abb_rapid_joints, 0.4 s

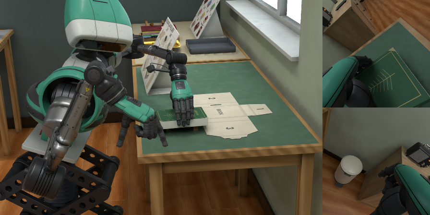R joints 5 59 72 125 83 -115 6, 342 -470 204, 0 0 -100, 100 0 0, 72, tips 15 -12 123, 15 105 124, 6 44 75, -9 40 67, -21 39 59. L joints 101 75 -82 133 104 -58 -24, 404 125 44, -1 0 -100, -20 98 0, 96, tips 15 21 118, 21 -113 120, 4 -111 123, -12 -111 120, -28 -104 102. Torso joints 115. Base. Camera 500 -1733 760, -8 94 -34, 100 7 -4
T_ROB_R: MoveAbsJ [4.6,59.4,71.9,124.8,83.3,-114.7,5.9], vmax, fine, tool0;
T_ROB_R: g_MoveTo 71.9;
T_ROB_R: Set_thumb [15.1,-12.3,123.0];
T_ROB_R: Set_index [15.1,105.4,123.7];
T_ROB_R: Set_middle [6.0,43.7,74.5];
T_ROB_R: Set_ring [-9.5,39.9,66.5];
T_ROB_R: Set_little [-21.2,39.0,59.5];
T_ROB_L: MoveAbsJ [100.8,74.5,-81.7,133.1,104.4,-58.0,-23.8], vmax, fine, tool0;
T_ROB_L: g_MoveTo 96.0;
T_ROB_L: Set_thumb [15.0,21.1,118.2];
T_ROB_L: Set_index [20.9,-113.2,120.0];
T_ROB_L: Set_middle [4.0,-111.4,122.9];
T_ROB_L: Set_ring [-12.5,-111.4,119.6];
T_ROB_L: Set_little [-28.2,-103.9,102.4];
Set_torso [115.3];
Set_base [0.0,0.0,0.0];

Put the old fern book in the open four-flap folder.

T_ROB_R: g_MoveTo 72.0;
T_ROB_R: Set_thumb [14.9,-11.9,123.1];
T_ROB_R: Set_index [15.0,105.7,124.2];
T_ROB_R: Set_middle [6.0,43.7,74.4];
T_ROB_R: Set_ring [-9.5,40.0,66.4];
T_ROB_R: Set_little [-21.0,38.9,59.4];
T_ROB_L: MoveAbsJ [100.7,74.6,-81.8,133.1,104.2,-58.0,-23.7], vmax, fine, tool0;
T_ROB_L: Set_thumb [16.2,-21.4,123.9];
T_ROB_L: Set_index [20.8,-85.7,127.3];
T_ROB_L: Set_middle [4.0,-96.2,124.8];
T_ROB_L: Set_ring [-12.5,-102.3,121.7];
T_ROB_L: Set_little [-28.4,-103.6,102.4];
Set_base [0.1,0.0,0.0];
